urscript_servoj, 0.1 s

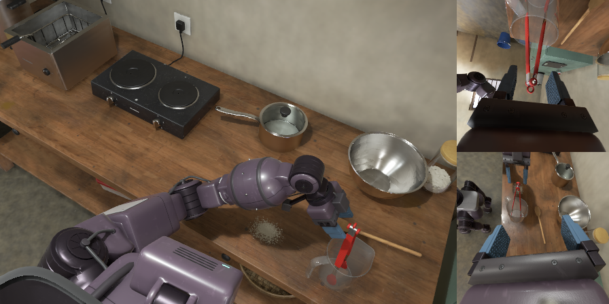R joints 46 69 18 92 -61 100 -69, 597 -420 420, 18 81 -56, 93 4 36, 94. L joints 74 12 -33 100 61 -87 -10, 582 -167 264, 5 -67 -74, 100 6 1, 54. Torso joints 176. Camera 67 -118 1052, 55 30 -78, 52 -86 4
servoj([0.8023, 1.2046, 0.3073, 1.6085, -1.0655, 1.7441, -1.2078]) # right
rq_move(0) # right
servoj([1.2942, 0.2039, -0.5809, 1.7367, 1.0712, -1.5251, -0.1712]) # left
rq_move(110) # left
set_torso([0.176])

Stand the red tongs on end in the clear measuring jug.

servoj([1.3060, 0.2174, -0.5615, 1.7554, 1.0948, -1.5502, -0.1595]) # left
